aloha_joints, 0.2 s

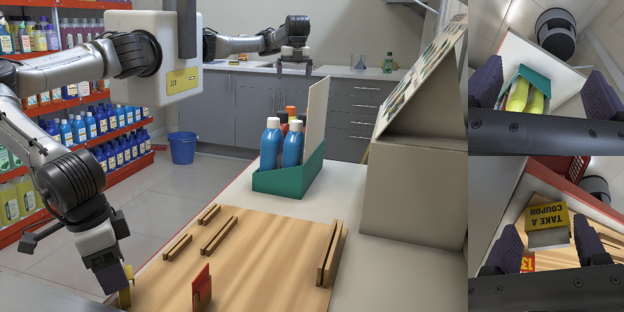R joints 110 101 -126 84 102 -66 -63, 329 -687 67, 19 18 -97, -68 73 0, 61. L joints 86 71 -70 131 100 -103 -4, 370 320 268, 0 0 -100, 91 42 0, 94. Torso joints 365. Camera 716 -1134 461, -35 88 -32, 93 37 2
[1.504, 1.247, -1.226, 2.288, 1.743, -1.796, -0.076, 1.00, 1.922, 1.760, -2.207, 1.474, 1.775, -1.147, -1.094, 0.65, 0.365]

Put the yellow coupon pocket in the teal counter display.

[1.506, 1.247, -1.225, 2.287, 1.745, -1.798, -0.076, 1.00, 1.835, 1.735, -2.189, 1.459, 1.816, -1.085, -1.114, 0.65, 0.363]
